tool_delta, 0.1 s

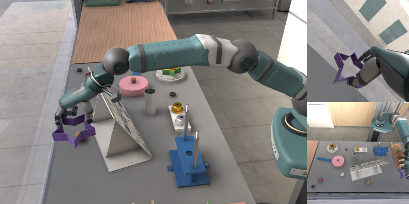R -240 575 716, -16 99 0, -96 -16 -22, 44, tips 15 6 124, 15 86 125, 6 44 67. Base. Camera 873, 0 57 82, 100 1 0

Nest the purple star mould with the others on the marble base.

R455472474496500508485t500505500i500496500m500500500 B500500500
